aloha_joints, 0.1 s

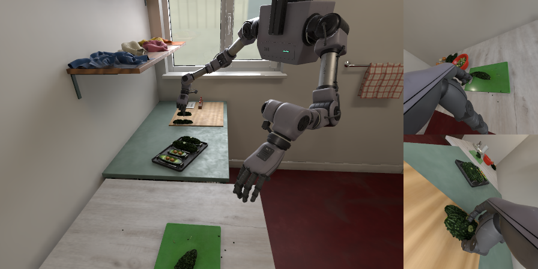R joints -12 55 72 99 -53 -90, 340 -578 68, 11 -10 -99, 62 78 -1, 25, tips 14 20 124, 23 75 125, 5 44 67, -11 40 59, -27 38 54. L joints 23 24 88 24 -74 -1, 592 424 239, 0 0 -100, -100 0 0, 96, tips 15 12 123, 26 -105 124, 5 -106 125, -16 -106 122, -40 -102 103. Torso joints 585. Base. Camera 962 767 674, -44 -76 -47, -86 51 -3
[0.400, 0.413, 1.538, 0.418, -1.295, -0.014, 1.00, 0.015, 0.012, 0.123, 0.026, -0.105, 0.124, 0.005, -0.106, 0.125, -0.016, -0.106, 0.122, -0.040, -0.102, 0.103, -0.202, 0.960, 1.254, 1.724, -0.925, -1.573, 0.26, 0.014, 0.020, 0.124, 0.023, 0.075, 0.125, 0.005, 0.044, 0.067, -0.011, 0.040, 0.059, -0.027, 0.038, 0.054, 0.585, 0.000, 0.000, 0.000]

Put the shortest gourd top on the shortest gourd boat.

[0.401, 0.414, 1.537, 0.417, -1.295, -0.015, 1.00, 0.015, 0.012, 0.123, 0.026, -0.105, 0.124, 0.005, -0.106, 0.125, -0.016, -0.106, 0.122, -0.040, -0.102, 0.103, -0.243, 0.939, 1.476, 1.549, -0.853, -1.281, 0.10, 0.016, 0.030, 0.122, 0.022, 0.064, 0.123, 0.005, 0.044, 0.065, -0.011, 0.041, 0.057, -0.027, 0.039, 0.052, 0.585, 0.000, 0.000, 0.000]
